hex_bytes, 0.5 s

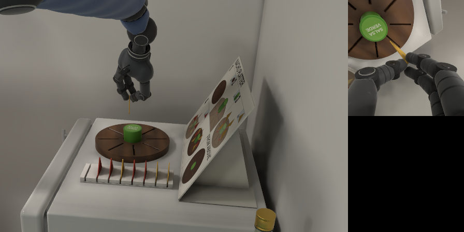R -99 463 1228, -12 85 51, -76 -41 50, 0, tips 0 -9 176, 15 8 178, -15 7 178. Camera 607, 2 39 92, 100 -6 0

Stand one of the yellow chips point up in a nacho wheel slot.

7FA739A9C7BE84679EFFF800800800800800800800800800
